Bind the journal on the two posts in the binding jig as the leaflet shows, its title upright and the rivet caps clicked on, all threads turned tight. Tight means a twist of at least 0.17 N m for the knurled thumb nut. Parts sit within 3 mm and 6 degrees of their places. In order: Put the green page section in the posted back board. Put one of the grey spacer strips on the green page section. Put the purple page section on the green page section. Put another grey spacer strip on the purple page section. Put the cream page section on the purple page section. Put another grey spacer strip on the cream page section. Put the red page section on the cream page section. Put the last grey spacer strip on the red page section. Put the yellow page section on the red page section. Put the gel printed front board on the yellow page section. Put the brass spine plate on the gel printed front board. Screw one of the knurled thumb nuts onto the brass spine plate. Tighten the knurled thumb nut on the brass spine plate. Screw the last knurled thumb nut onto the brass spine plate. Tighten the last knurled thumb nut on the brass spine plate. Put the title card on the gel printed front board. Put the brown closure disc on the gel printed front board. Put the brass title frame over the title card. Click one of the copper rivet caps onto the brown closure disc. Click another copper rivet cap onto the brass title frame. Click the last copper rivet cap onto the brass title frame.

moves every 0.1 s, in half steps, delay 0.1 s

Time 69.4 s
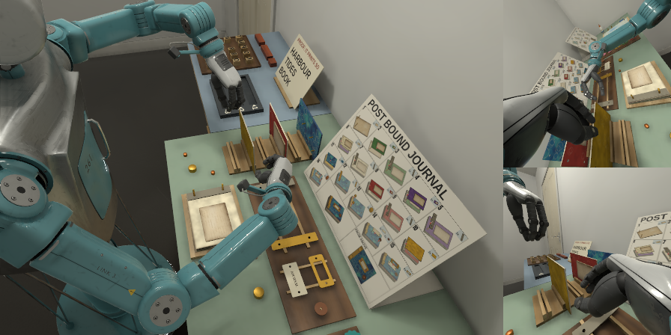C549 R515671404459556572574474562020t515529624i521564625m504564625e460661313 L487644436500600500425500566006t515464625i521443625m504443625e422616503

R576500523528556549500
R567502521528552544500
R542500514518534527500e497506516
hold
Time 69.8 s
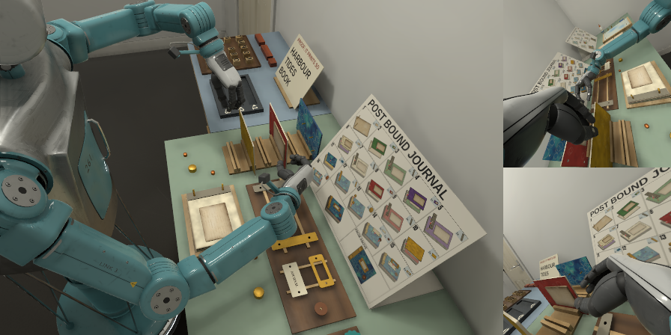C549 R530671409475528593596495527020t515529624i521564625m504564626e459663319 L487644436500600500425500566006t515464625i521443625m504443625e422616503

hold
R499500502500500500500
hold
R499500502
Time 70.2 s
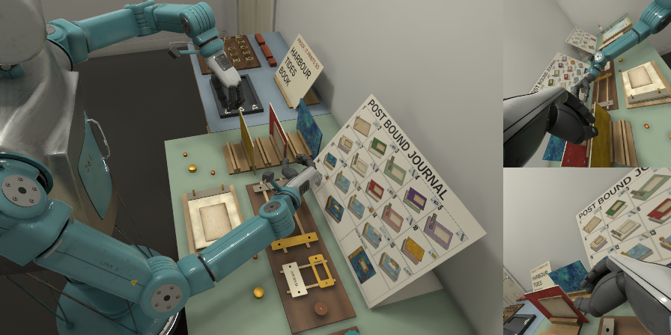C549 R531670410478526594597496524020t515529624i521564625m504564626e459663318 L487644436500600500425500566006t515464625i521443625m504443625e422616503

R497502505
R492508525
R486514547502500501500
R486514553
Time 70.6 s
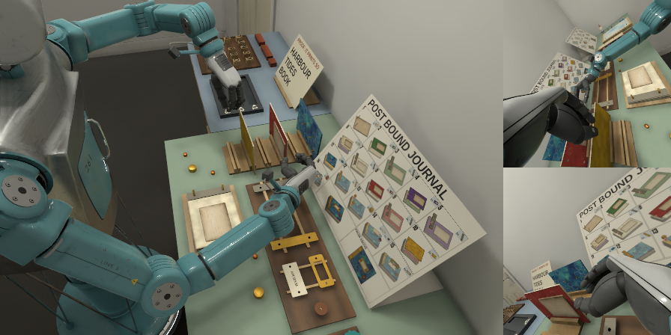C549 R530672415477526594597496524020t515529624i521564625m504564626e458664322 L487644436500600500425500566006t515464625i521443625m504443625e422616503

R489512546
R492512540
R491510538
R493506523
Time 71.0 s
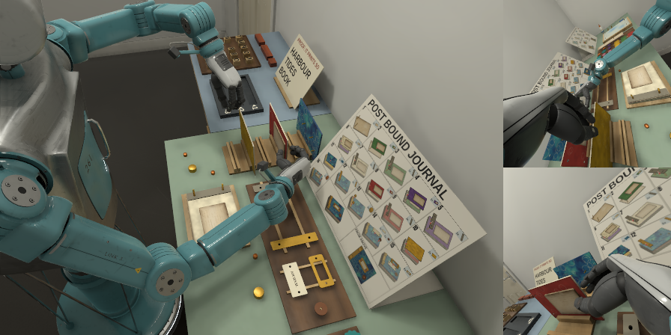C549 R527674424477526594597496524020t515529624i521564625m504564625e458664328 L487644436500600500425500566006t515464625i521443625m504443625e422616503

R498502508
hold
Rt500503500i500498500m500497500
Rt500505500i500496500m500494500
